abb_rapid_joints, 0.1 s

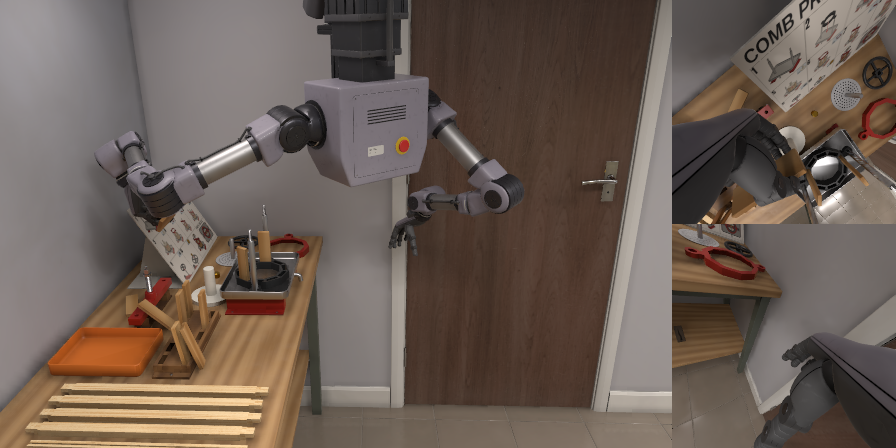R joints -57 12 136 10 -46 9, 161 -269 31, -9 14 -99, 100 2 -9, 96, tips 15 -12 123, 26 105 124, 5 106 125, -16 106 122, -40 102 103. L joints 11 68 98 99 -112 68, 356 458 272, -52 -75 -41, -31 -28 91, 30, tips 15 -24 124, 22 -69 125, 5 -69 125, -12 -43 56, -28 -40 51. Torso joints 671. Base. Camera -1219 886 815, 79 -50 -36, -55 -84 -3
T_ROB_R: MoveAbsJ [-57.3,11.7,136.1,9.9,-45.5,8.6], vmax, fine, tool0;
T_ROB_R: g_MoveTo 96.0;
T_ROB_R: Set_thumb [15.0,-12.1,123.1];
T_ROB_R: Set_index [25.9,105.4,124.4];
T_ROB_R: Set_middle [5.0,106.3,125.3];
T_ROB_R: Set_ring [-16.1,106.2,121.7];
T_ROB_R: Set_little [-39.7,102.0,103.2];
T_ROB_L: MoveAbsJ [11.3,67.6,98.0,98.6,-112.3,68.5], vmax, fine, tool0;
T_ROB_L: g_MoveTo 29.9;
T_ROB_L: Set_thumb [15.1,-23.9,124.1];
T_ROB_L: Set_index [22.4,-68.8,125.1];
T_ROB_L: Set_middle [5.0,-68.9,125.1];
T_ROB_L: Set_ring [-11.8,-42.7,55.8];
T_ROB_L: Set_little [-27.8,-40.4,51.1];
Set_torso [671.1];
Set_base [0.0,0.0,0.0];

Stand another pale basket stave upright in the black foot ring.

T_ROB_R: MoveAbsJ [-57.3,11.6,136.1,9.8,-45.5,8.6], vmax, fine, tool0;
T_ROB_R: Set_thumb [15.0,-12.0,123.1];
T_ROB_L: MoveAbsJ [11.0,67.8,98.1,98.7,-112.0,68.5], vmax, fine, tool0;
T_ROB_L: g_MoveTo 15.4;
T_ROB_L: Set_thumb [19.2,-54.9,113.0];
T_ROB_L: Set_index [21.4,-52.8,120.2];
T_ROB_L: Set_middle [5.0,-53.9,119.2];
T_ROB_L: Set_ring [-11.7,-42.8,55.8];
T_ROB_L: Set_little [-27.6,-40.5,51.1];
Set_base [-2.0,22.6,-4.8];
